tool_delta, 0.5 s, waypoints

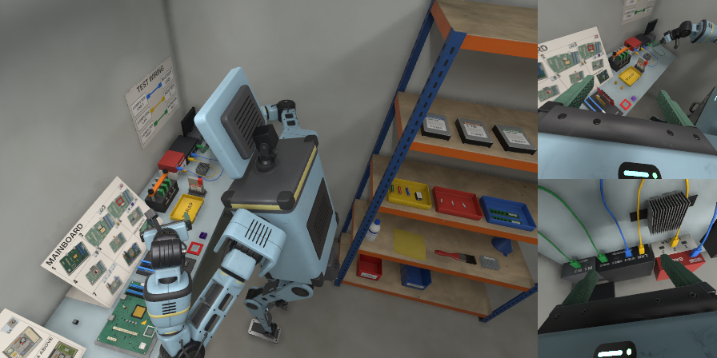R -284 1047 1266, -55 82 13, -23 -1 -97, 110. L -279 767 548, -29 50 82, 94 -2 35, 110. Base. Camera 1174, 4 72 70, 100 -5 0

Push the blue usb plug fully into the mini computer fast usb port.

done
